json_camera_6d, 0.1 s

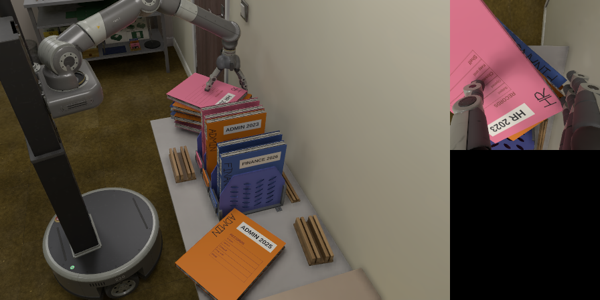R 6 -315 1840, -7 75 66, 96 -13 25, 152, tips 0 -95 175, 30 91 178, 0 91 178, -30 91 178. Base. Camera 1181, 1 -74 -67
{"arm": {"position": [0.006, -0.315, 1.840], "rotation": [-0.269, -0.651, 0.710, 0.961, -0.128, 0.247], "gripper": 0.152, "thumb": [0.000, -0.095, 0.175], "index": [0.030, 0.091, 0.178], "middle": [0.000, 0.091, 0.178], "ring": [-0.030, 0.091, 0.178]}, "base": [0.000, 0.000, 0.000]}

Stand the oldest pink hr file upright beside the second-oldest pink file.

{"arm": {"position": [0.009, -0.295, 1.825], "rotation": [-0.071, -0.670, 0.739, 0.996, -0.008, 0.089], "gripper": 0.152, "thumb": [0.000, -0.092, 0.175], "index": [0.030, 0.090, 0.178], "middle": [0.000, 0.090, 0.178], "ring": [-0.030, 0.089, 0.178]}, "base": [0.000, 0.000, 0.000]}
